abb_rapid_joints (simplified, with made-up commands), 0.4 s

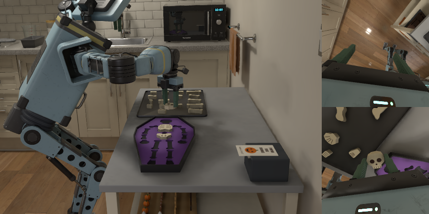R joints 134 78 -101 121 -88 89 13, 422 -387 69, 0 0 -100, 49 -87 0, 49. L joints 37 120 20 105 126 -103 23, 376 440 322, 0 0 -100, 0 -100 0, 110. Torso joints 315. Base. Camera -89 -1840 555, 29 91 -31, 95 -31 -3
T_ROB_R: MoveAbsJ [134.2,78.2,-100.6,120.9,-88.1,89.2,13.3], v10, fine, tool0;
T_ROB_R: g_MoveTo 48.6;
T_ROB_L: MoveAbsJ [37.1,119.9,19.8,104.8,126.0,-102.6,23.3], v10, fine, tool0;
T_ROB_L: g_MoveTo 110.0;
Set_torso [315.0];
Set_base [0.0,0.0,0.0];

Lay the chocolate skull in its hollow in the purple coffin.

T_ROB_R: MoveAbsJ [132.7,91.3,-98.8,122.4,-89.9,90.7,-25.9], v200, fine, tool0;
T_ROB_R: g_MoveTo 44.7;
T_ROB_L: MoveAbsJ [37.0,120.0,19.8,104.8,126.0,-102.6,23.3], v10, fine, tool0;
Set_base [0.0,-0.3,0.0];
